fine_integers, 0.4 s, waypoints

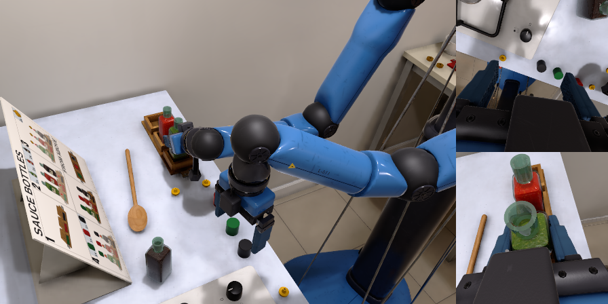R 460 -508 80, -18 -79 -59, -98 22 0, 48. L 600 -106 224, 0 0 -100, 0 -100 0, 94. Base. Camera 971 212 876, -51 -51 -69, -76 64 8
46045,-50808,7967,14390,-17978,7355,4827,60050,-10560,22383,-31415,-1,0,9400,0,0,0

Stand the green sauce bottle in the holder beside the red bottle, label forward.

45979,-50712,5796,14404,-17984,7365,3829,60003,-10525,22413,-31420,-1,-10,9400,2,-1,0
